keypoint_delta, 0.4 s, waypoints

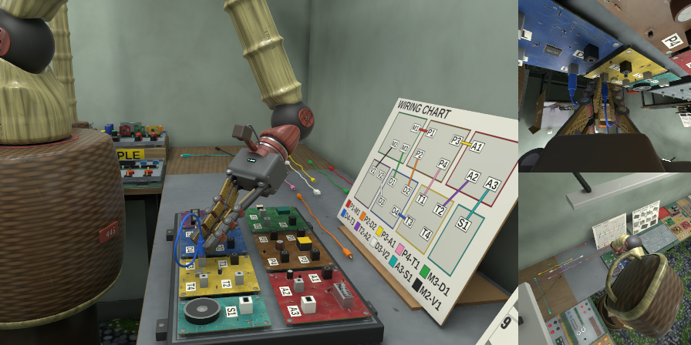R -78 282 632, -51 60 -61, 77 0 -64, 10. Base. Camera 1160, 0 26 97, 100 -1 0

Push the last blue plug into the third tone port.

R499511500508502494494502507 B500500500
